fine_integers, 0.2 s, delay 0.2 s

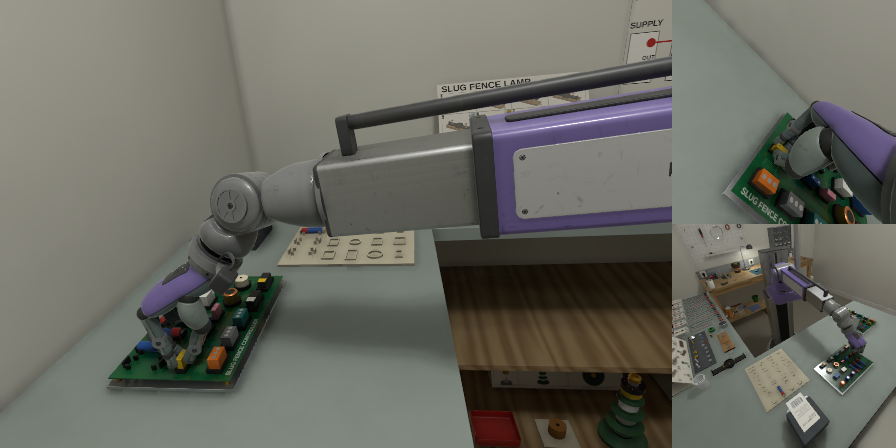R 756 120 38, 4 2 -100, 93 36 5, 2, tips 15 40 121, 23 58 122, 5 55 122, -8 29 64, -17 31 57. Base. Camera 380 432 376, 37 -85 -38, -93 -36 -10
75632,11986,3836,17557,25728,643,196,1515,3954,12115,2301,5773,12188,478,5527,12245,-751,2907,6415,-1678,3093,5654,0,0,0

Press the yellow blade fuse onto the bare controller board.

75696,11958,4102,17574,25762,574,330,1516,3823,12127,2301,5873,12188,471,5650,12256,-846,2907,6416,-1778,3093,5654,-15,1,-1
